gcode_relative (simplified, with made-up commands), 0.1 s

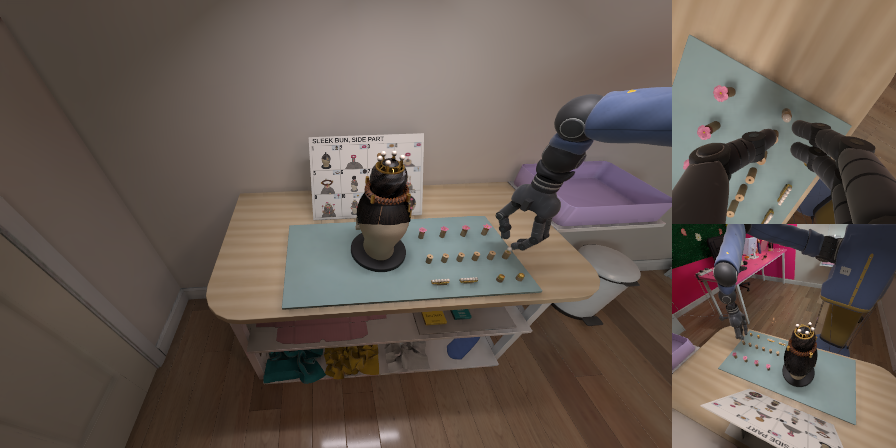R 796 -391 104, -1 0 -100, -76 -65 0, 18, tips 0 -21 176, 15 19 178, -15 20 178. Base. Camera 139 10 658, 73 15 -66, 20 -98 -1

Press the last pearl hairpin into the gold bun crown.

G91 G1 X0.3 Y-0.7 Z-4.8 A0.1 B-0.1 C-0.2 S18.2
